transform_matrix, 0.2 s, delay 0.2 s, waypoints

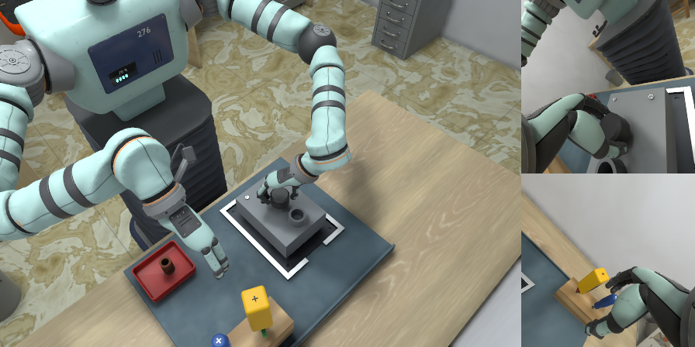R 568 -160 289, 1 2 -100, 100 0 1, 62, tips 12 2 105, 18 77 106, 3 77 105. L 488 80 129, 0 2 -100, 65 76 1, 46, tips 13 -10 104, 18 -69 106, 3 -69 105. Base. Camera 864 -262 877, -49 37 -79, 66 75 -5
right matrix: 0.001 1.000 0.014 0.568 1.000 -0.001 0.018 -0.160 0.018 0.014 -1.000 0.289; gripper: 0.062; thumb: 0.012 0.002 0.105; index: 0.018 0.077 0.106; middle: 0.003 0.077 0.105
left matrix: -0.762 0.648 -0.001 0.488 0.648 0.762 0.016 0.080 0.011 0.012 -1.000 0.129; gripper: 0.046; thumb: 0.013 -0.010 0.104; index: 0.018 -0.069 0.106; middle: 0.003 -0.069 0.105
base: 0.000 0.000 0.000

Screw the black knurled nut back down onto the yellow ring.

right matrix: 0.001 1.000 0.014 0.568 1.000 -0.001 0.017 -0.161 0.017 0.014 -1.000 0.289; thumb: 0.013 0.002 0.104; index: 0.018 0.077 0.105
left matrix: -0.983 -0.183 -0.008 0.487 -0.183 0.983 0.010 0.081 0.006 0.012 -1.000 0.129; gripper: 0.051; thumb: 0.013 -0.008 0.104; index: 0.018 -0.071 0.106; middle: 0.003 -0.070 0.105
